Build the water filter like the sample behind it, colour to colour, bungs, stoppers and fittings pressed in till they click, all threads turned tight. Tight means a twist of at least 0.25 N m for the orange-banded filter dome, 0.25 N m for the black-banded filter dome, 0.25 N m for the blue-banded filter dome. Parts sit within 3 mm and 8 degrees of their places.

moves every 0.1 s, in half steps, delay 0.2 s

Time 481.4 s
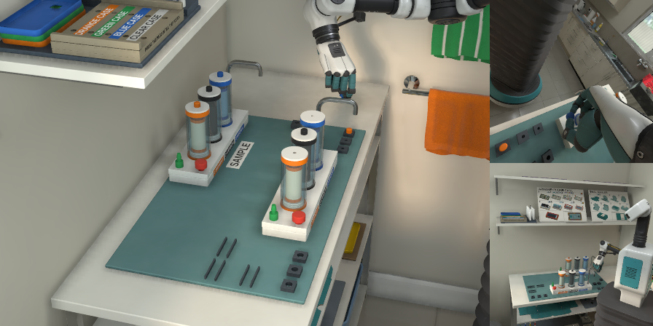C531 R560723701501600498534498406004t518533606i518559608m507545562r490542556l478541551e626677732

R443464417498526499500
R440494414500526500500
R444522416500526500500
R453534429500522500500
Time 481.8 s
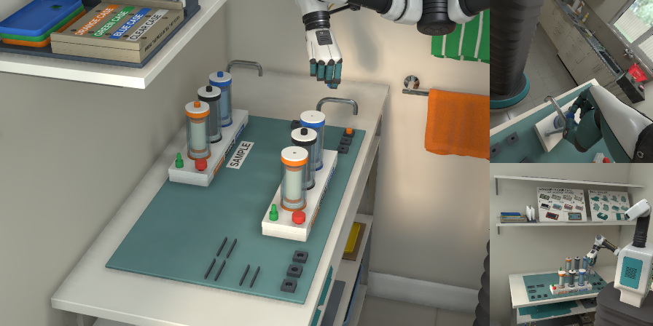C531 R549715686501600498518497402004t518533606i518559608m507545562r490542556l478541551e617683719

R467534450501516503500
R481524469501510503500
R495510487
hold
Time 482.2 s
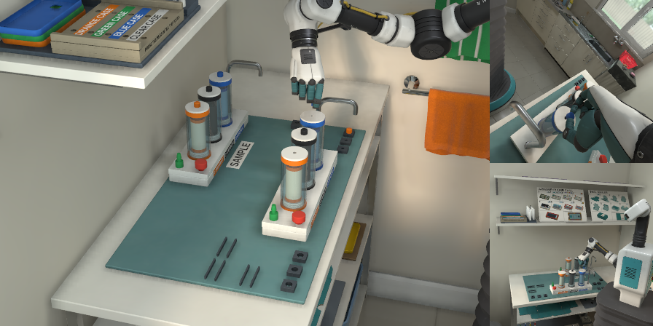C531 R541721675501600498507498400004t518533606i518559608m507545562r490542556l478541551e613689706

hold
hold
hold
R503498499
hold
